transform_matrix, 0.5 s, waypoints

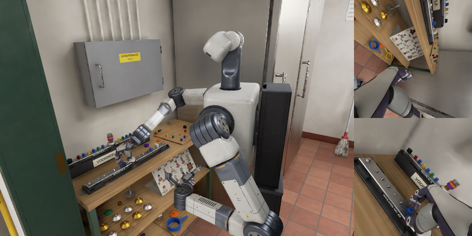R 607 11 50, 12 0 -99, 99 7 12, 21, tips 15 29 123, 25 67 126, 5 63 125, -10 42 57, -22 41 51. L 215 -46 53, -29 -92 26, -64 38 66, 96, tips 15 12 123, 21 -106 124, 4 -106 125, -13 -107 122, -28 -104 102. Base. Camera -86 813 662, 38 -86 -34, -92 -39 -4
right matrix: -0.066 0.990 0.121 0.607 0.998 0.066 0.003 0.011 -0.005 0.121 -0.993 0.050; gripper: 0.021; thumb: 0.015 0.029 0.123; index: 0.025 0.067 0.126; middle: 0.005 0.063 0.125; ring: -0.010 0.042 0.057; little: -0.022 0.041 0.051
left matrix: 0.710 -0.643 -0.287 0.215 -0.026 0.383 -0.923 -0.046 0.704 0.663 0.255 0.053; gripper: 0.096; thumb: 0.015 0.012 0.123; index: 0.021 -0.106 0.124; middle: 0.004 -0.106 0.125; ring: -0.013 -0.107 0.122; little: -0.028 -0.104 0.102
base: 0.000 0.000 0.000

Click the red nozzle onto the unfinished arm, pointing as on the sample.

right matrix: 0.042 0.992 0.122 0.600 0.999 -0.041 -0.010 -0.004 -0.005 0.123 -0.992 0.091; gripper: 0.032; thumb: 0.015 0.023 0.123; index: 0.024 0.072 0.125; middle: 0.006 0.071 0.126; ring: -0.010 0.040 0.063; little: -0.021 0.039 0.059
left matrix: 0.710 -0.643 -0.287 0.215 -0.026 0.383 -0.923 -0.046 0.703 0.663 0.255 0.053
